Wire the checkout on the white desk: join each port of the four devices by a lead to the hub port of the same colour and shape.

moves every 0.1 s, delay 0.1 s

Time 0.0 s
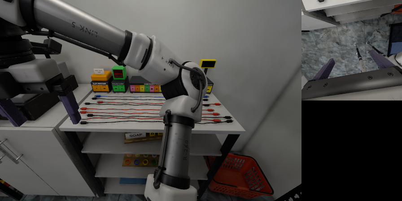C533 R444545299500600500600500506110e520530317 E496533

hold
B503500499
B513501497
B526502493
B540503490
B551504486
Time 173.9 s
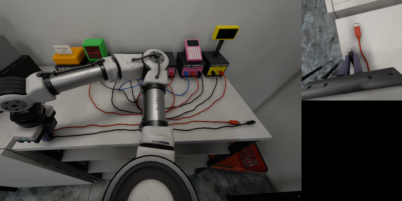C549 R405602297471596498494500600011e503553336 E500549

R500464512500513500500e504477493
R496472519500517500500
R492482523500520500500e496490497
R489490526500521500500e490503501
R487492527500521500500e490501501
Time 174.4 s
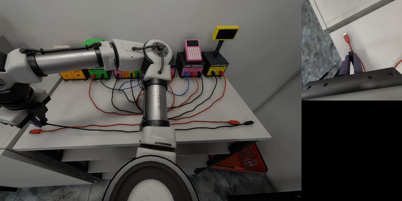C549 R402589306472596506524501597011e502547334 E500549

R488492527501520500500e489499500
R489492528501520500500e487505502
R488494528500520500500e487506502
R488496531500521501500e488498499
R488497532501521500500e490492497
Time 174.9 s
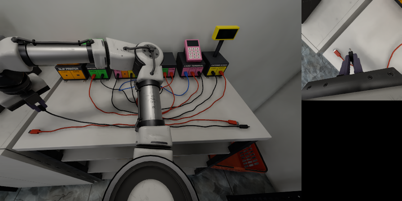C549 R397586319475596515553501585011e497548334 E500549

R489498533501521500500e489494497
R489500535500520500500e488495497
R489501537500520500500
R489502539500521500500
R489504540501521500500
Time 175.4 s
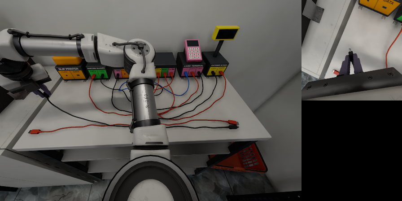C549 R391586336483596523579500561011e491545333 E500549

R489505542501520500500e482501497
R490507543501520500500e481502497
R490508544500520501500e478504497
R490512543500520501500e477506497
R490516542500519500500
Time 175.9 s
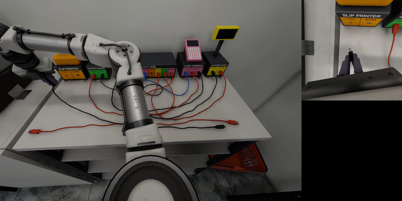C549 R386589358492596528596500529011e481546332 E500549

R490519538501517500500
R492520530501513500500
R494517521501510500500
R497510511
R498503504
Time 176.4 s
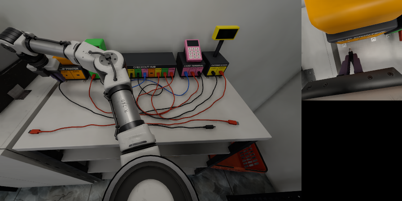C549 R383598373500596530600499504011e469553330 E500549

hold
hold
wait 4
R501500506
R501500512500501501500
R501501514501501501500
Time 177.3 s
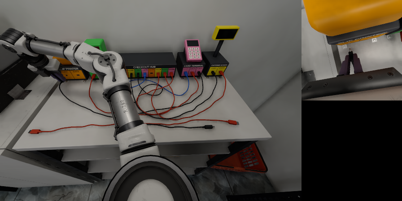C549 R383598374499595530600499505011e468553330 E500549

R499501512502500500500
R499500510
R499500510502500500500
R500501512503500501500
R500501513
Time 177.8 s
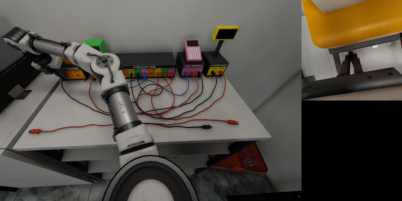C549 R382598380500595531600499504011e466554330 E500549

R500501512
hold
hold
R500501506502500501500
R500500503501500500500
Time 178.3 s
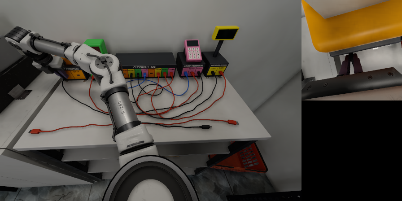C549 R382598381499595531600499504011e466555330 E500549

R500500501500500500500e501496499
R500500499499500500500
hold
R500500499
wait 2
R500500499499500500512
hold
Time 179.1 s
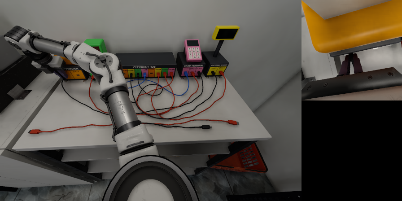C549 R382598380499595530600499504011e466554329 E500549

R500500498
hold
hold
hold
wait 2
R501490493500503500500
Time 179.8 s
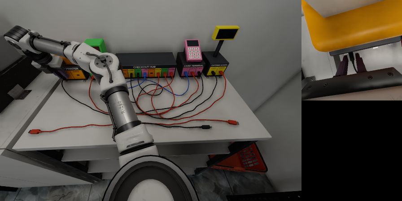C549 R382598380499596529600499504023e466554329 E500549

R504480484500507500500
R515473475500512500500
R529475472500515500500e529478503
R543483474500515500500e543478506
R552492477500513500500
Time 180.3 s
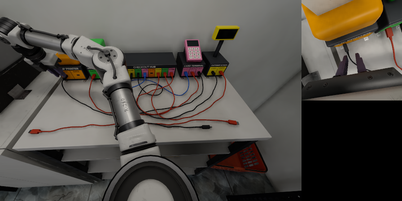C549 R390588370504596529599500487023e476545330 E500549

R557498480500513500500
R558500481499513500500
R557500480499513499500e553491500
R557500480499512499500e552489496
R557499480499512500500e552490493
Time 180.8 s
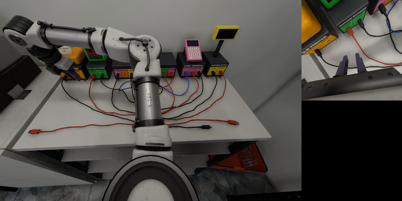C549 R415587361509595528595500468023e498542332 E500549

R558500480499513500500e552493490
R558500480499513500500e550494487
R557500480499513499500e550495485
R557499480499512499500e549496482
R557499480500512499500e549497479
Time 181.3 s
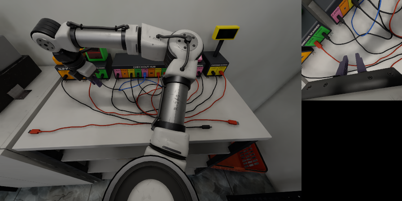C549 R446587350516596525585500447023e529537325 E500549

R557500480500513500500e550499476
R557500480499513500500e549501473
R557500480499513500500e549502469
R557499480499512500500
R557499480500513500500
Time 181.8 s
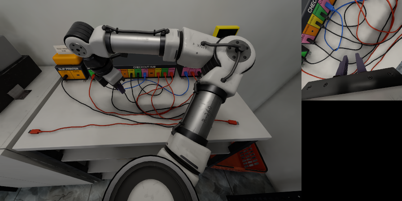C549 R474586340520596521571500430023e553538311 E500549

R557500480499513500500
R558500480499513499500
R557499480499512499500
R557499480500512499500e536503442
R556499480500513500500e532497433
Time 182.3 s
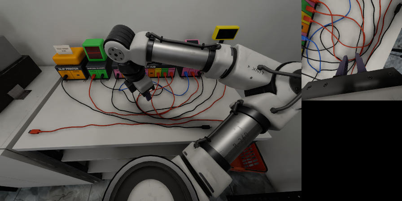C549 R500586330524596516557500418023e571543294 E500549

R557499479500513500500e527500431
R556499480499512500500e520499430
R556501480499512500500e515504433
R556502480500513499500e508501432
R555506479500515499500e503502435
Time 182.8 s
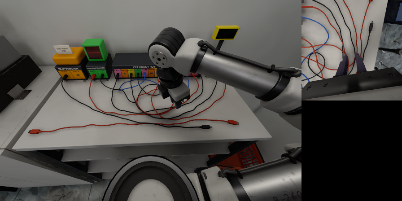C549 R530586319526596510536500407023e584544253 E500549

R554511480500516499500e500506442
R549519481500517500500e500512452
R544523483500517500500e494502456
R534522486500514500500e491496467
R523516490500510499500
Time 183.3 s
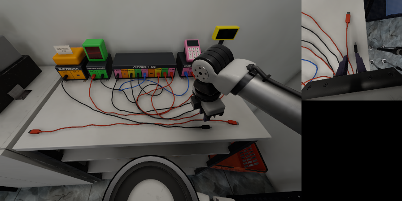C549 R553593310528596503511500401023e583546232 E500549

R511509495500505500500
R504504499500502500500
hold
hold
hold
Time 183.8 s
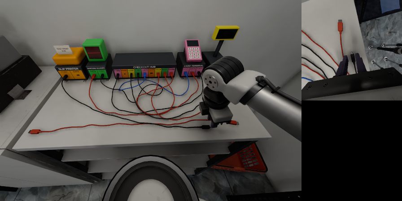C549 R559598308529596500502500400023e582546226 E500549

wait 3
R494505500
R490511500
R491515500
R495515500
R498515499
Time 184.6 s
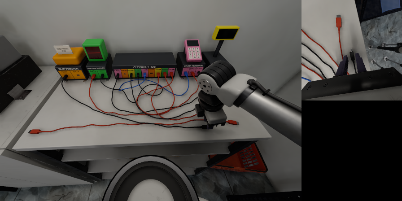C549 R557602308529596500502500400023e583547228 E500549

R499513500
R500508500
hold
hold
R500500500500500500477
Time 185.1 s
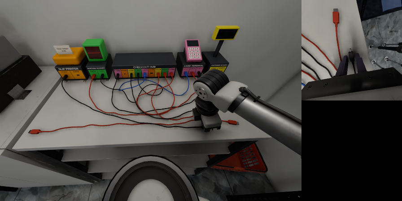C549 R556606308529596500502500400023e584549229 E500549

hold
hold
hold
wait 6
R501500500
hold
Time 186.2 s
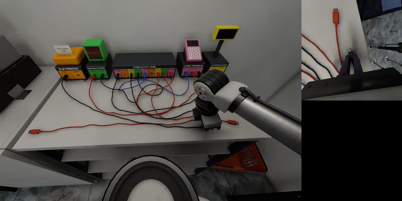C549 R556606308529596500502500400011e584549229 E500549

hold
hold
R498488500500499500500
R495476501500497500500
R490465503500493500500e494484504
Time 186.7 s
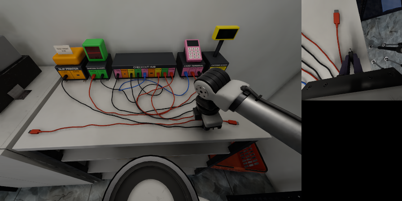C549 R556602308529596501504500400011e583548229 E500549

R484462507500490500500
R475468513500486500500
R469477518500482500500
R465486521499480500500
R464489523500480500500e502496542
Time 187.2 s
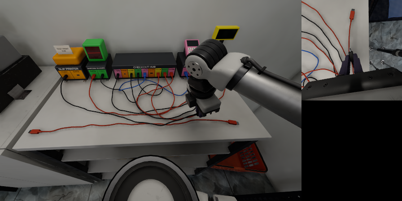C549 R543588314528596508529499404011e582541239 E500549

R463491524500480500500e501497544
R462492524500480500500e500499545
R462494524500480501500e497502548
R462495525500480501500e495502548
R462496527500480501500
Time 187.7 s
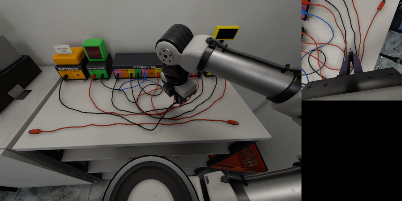C549 R526584325524596516557499418011e582540258 E500549

R461497529500480500500
R460498530501480500500
R459500531501480500500
R458502533501480500500
R458503535500480500500e477499543
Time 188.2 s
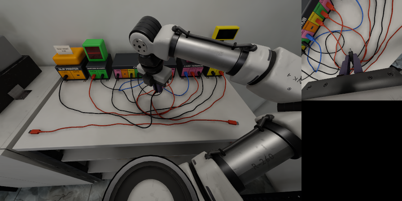C549 R504584342516596524584499445011e573539286 E500549

R458505536500480501500e476502541
R457506537500480501500e475504540
R457508538501480501500
R458509538501481500500e472519544
R460512537501482500500e473528543
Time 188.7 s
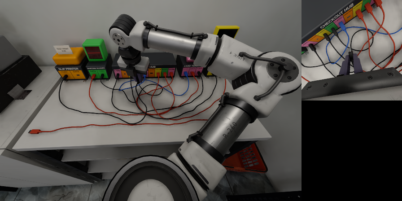C549 R483587361507596528597499476011e560542307 E500549

R462516535500483500500
R466520531500485501500
R469521527501487501500
R476519520501490501500
R483516515500493500500
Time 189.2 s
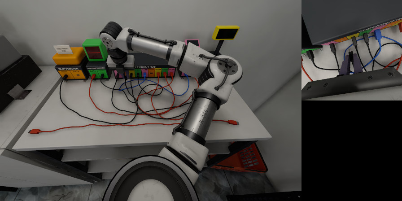C549 R466596375500596528600500501011e548553322 E500549

R492509508
hold
hold
hold
hold
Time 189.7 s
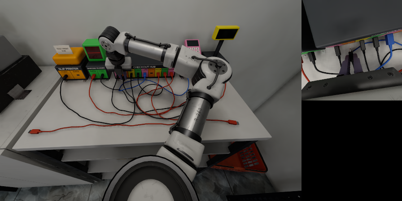C549 R464598377499596528600500504011e546554323 E500549

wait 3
R500500506501500500500
R499500512
R499500514501500500500e496498502
R499500511502500500500
R500500509
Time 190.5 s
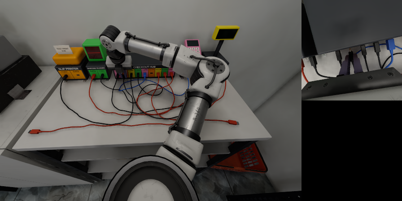C549 R464598381499596529600500504011e545554324 E500549

R500500509502500501500
R499500511503500501500
R499500511
R499500509
hold
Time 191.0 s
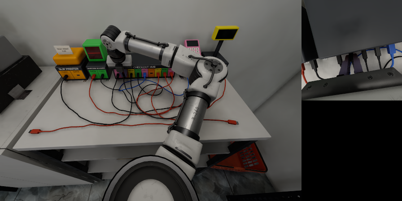C548 R464599384499595530600500504011e543555326 E500549

hold
R500500506503500501500
R500500504502500501500
R500499501500500500500
R500499499499501500500
hold
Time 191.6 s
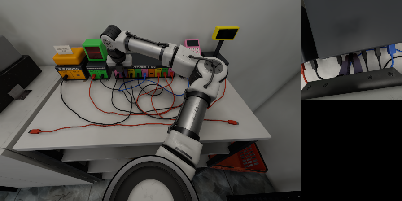C549 R464598383499596529600500504011e544555325 E500549

R500499499
hold
hold
R500499499500500500512
hold
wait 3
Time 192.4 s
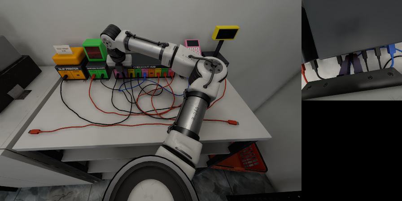C549 R464598383499596529600500504021e544555325 E500549

hold
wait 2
R500490492500496500500
R498480483500492500500
R492474472500487500500e506487492
R483475465500483500500
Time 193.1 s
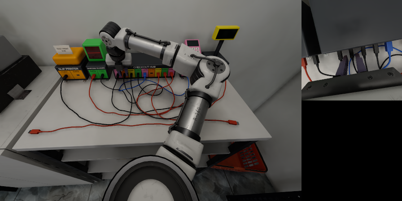C549 R464594380497596529600500509023e545553324 E500549

R472483463500480500500
R464492463500479500503
R460499464500479500500e483499509
R459499464500479500500e480498510
R459498463500479500500e478499511
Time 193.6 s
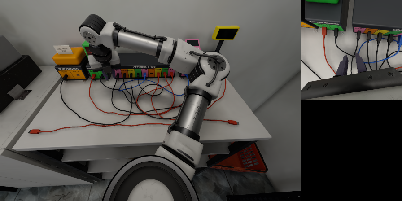C549 R448587361487596527590500544026e540550325 E500549

R459499463499479500500e475501512
R460499464499479500500e472501512
R460499464500479500500e471500511
R460498463500479500500e470500511
R460499463500479500500e467500510
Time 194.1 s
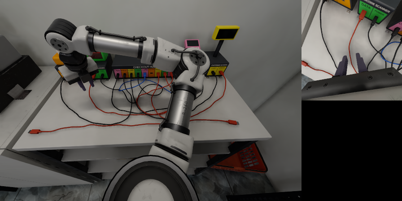C549 R427586342479596520568500573026e526550331 E500549

R460499463500480500500e465500509
R460499464500480501503e464501508
R460499463500479501500e462502507
R461501463499479500500e461503506
R462507463500479500500e460505504
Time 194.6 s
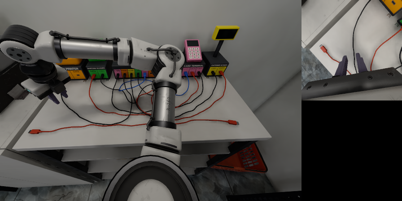C549 R407586324473596511538500593029e507550335 E500549

R463512465500479500500e461507503
R466519466500480500500
R468522468500481501500
R476522475500485501500
R483516482500489500500
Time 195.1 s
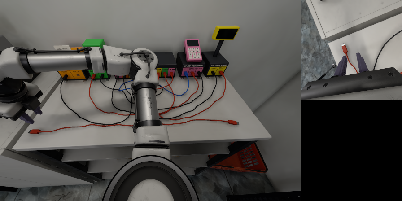C549 R390594307471596501504500600029e489556336 E500549

R492509491
hold
hold
hold
R500500500
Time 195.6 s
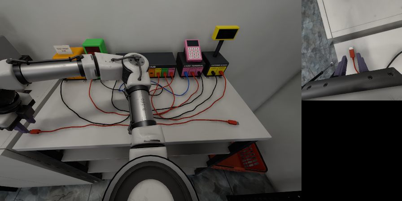C549 R387597303471596500497500600029e486557336 E500549

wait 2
R498510500499501500500
R497520500499502501500e501508502
R498524500500502501500e501509502
R499519500e500506501
R500511500
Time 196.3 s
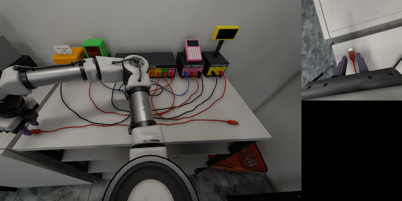C549 R386604303470596500500500600029e486560337 E500549

hold
hold
R500500500500500499471
hold
hold
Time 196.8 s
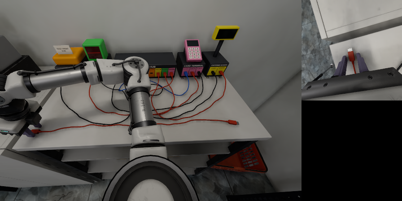C549 R386606303471596500500500600027e486561337 E500549

hold
hold
hold
R502489500500502500500
R505477502500505500500
R507467506500509501500
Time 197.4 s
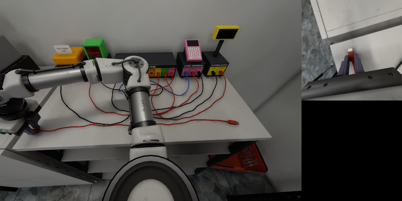C549 R386604303471596500501500600016e486560337 E500549

R508466511500513500500e509479496
R506473517500516500500e509480496
R504483521500518500500e507483496
R503491523500519500500
R503493524500520500500
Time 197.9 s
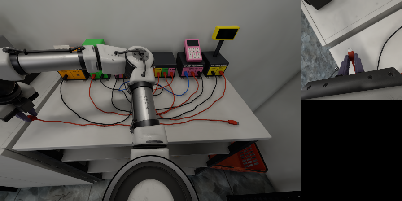C549 R389591311472596508526500596016e490551335 E500549

R503493525500520500500
R504494526500520500500
R504495527500520500500
R504496528500519500500
R504497529500519500500
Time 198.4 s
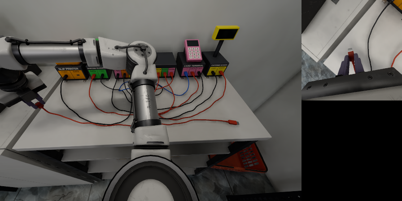C549 R391588325477596517560500580016e492547334 E500549

R504498531501519500500e498506502
R504499532501520500500
R504501534500520500500
R505502535500520500500
R505503536500519500500
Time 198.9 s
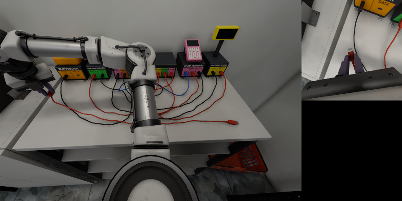C549 R394588342484596524584500555016e491548334 E500549

R505504538500519500500
R505506540500519500500e496499499
R506508541500519500500
R506510541501519500500
R506514539500518500500
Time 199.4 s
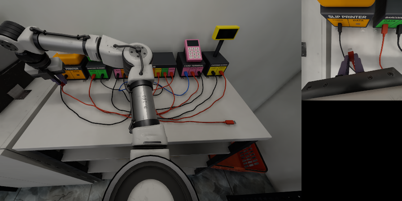C549 R396590359492596528596500528016e490548334 E500549

R505517536500516500500
R504516529500513500500e493506501
R503513521501509500500
R501507511501505500500
hold
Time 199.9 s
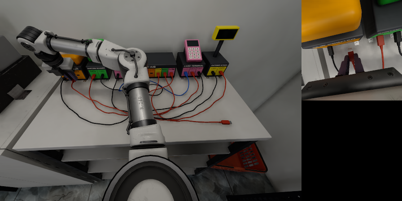C549 R399598374499596529600499505016e486552335 E500549

hold
hold
R500500500
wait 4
R500500506
R501499512
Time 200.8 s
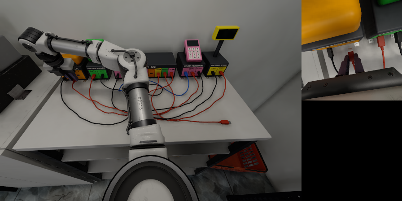C549 R398598375499596529600499504016e485553335 E500549

R500500513501500500500
R500500511502500500500
R499501509
R500501510502500501500
R500501511
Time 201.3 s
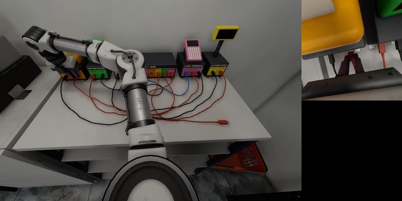C549 R398598380499595531600499504016e484554335 E500549

R500501512503500500500
R500501510
hold
R500501509503500501500
hold
hold
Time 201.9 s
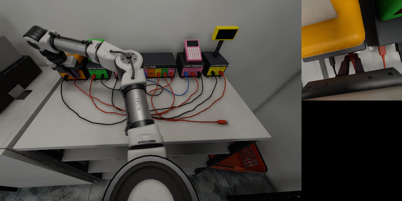C549 R398598381500595531600499504016e483554335 E500549

R500501506502500501500
R500500503501500501500
R500500501500500501500
R500500499499500500500
R501500498
hold
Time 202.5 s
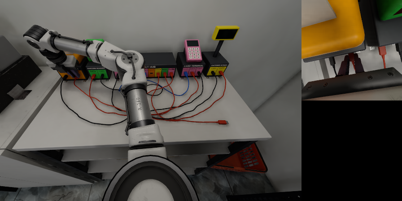C549 R398598381499596529600500504016e484554335 E500549

hold
R500500498499500500513
hold
hold
hold
